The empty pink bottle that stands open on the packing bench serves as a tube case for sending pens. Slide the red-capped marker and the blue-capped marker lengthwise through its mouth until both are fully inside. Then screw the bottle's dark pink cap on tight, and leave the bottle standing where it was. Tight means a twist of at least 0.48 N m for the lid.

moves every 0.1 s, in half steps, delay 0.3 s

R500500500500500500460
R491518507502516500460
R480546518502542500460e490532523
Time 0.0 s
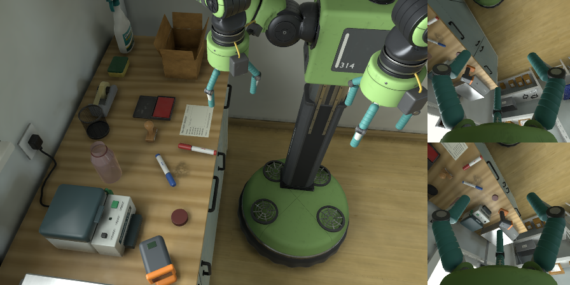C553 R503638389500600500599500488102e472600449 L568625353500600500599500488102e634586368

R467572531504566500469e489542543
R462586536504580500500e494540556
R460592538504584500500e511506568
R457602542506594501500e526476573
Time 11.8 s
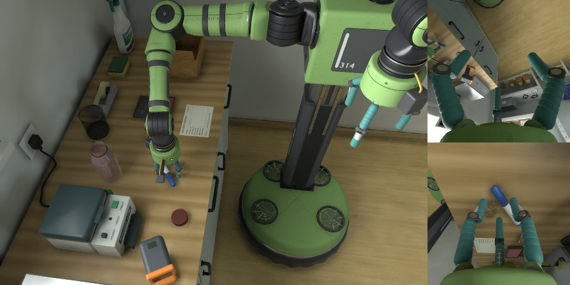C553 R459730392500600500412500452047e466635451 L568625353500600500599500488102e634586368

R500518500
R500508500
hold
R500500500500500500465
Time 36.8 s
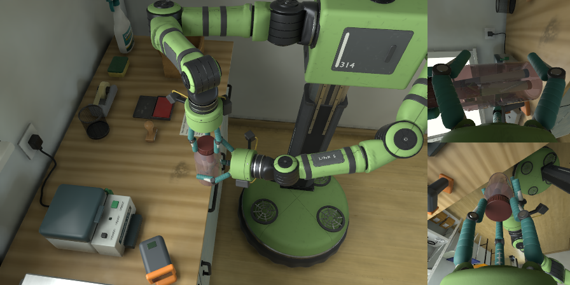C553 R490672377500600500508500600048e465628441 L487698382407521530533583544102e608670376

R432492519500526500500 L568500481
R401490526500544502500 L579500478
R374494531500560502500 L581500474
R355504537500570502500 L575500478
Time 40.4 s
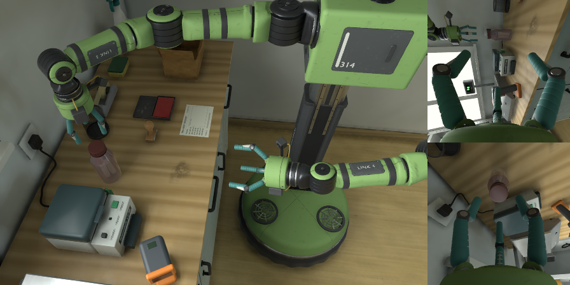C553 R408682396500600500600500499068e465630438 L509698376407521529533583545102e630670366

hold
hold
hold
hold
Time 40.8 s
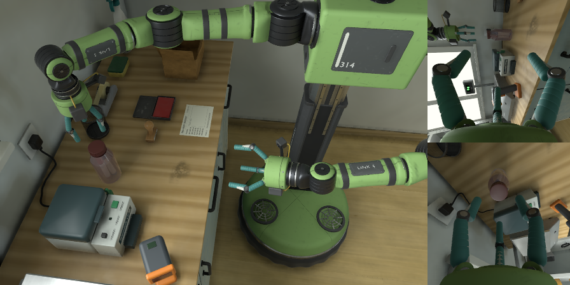C553 R408681396500600500600500499068e465629437 L509698376407521529533583545102e630670366

hold
hold
hold
hold
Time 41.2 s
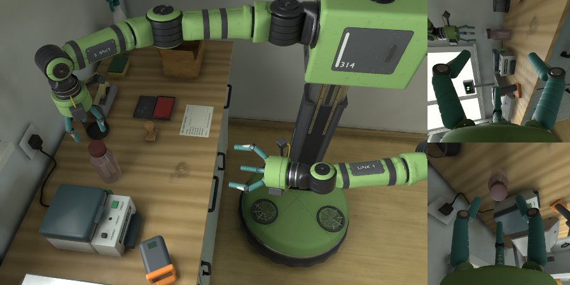C553 R408680396500600500600500499068e465629437 L509698376407521529533583545102e630670366

hold
hold
hold
hold
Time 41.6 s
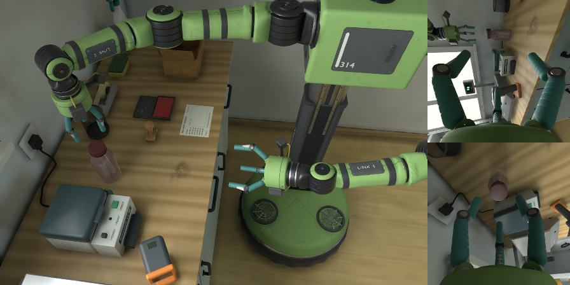C553 R408680396500600500600500499068e465629437 L509698376407521529533583545102e630670366

done
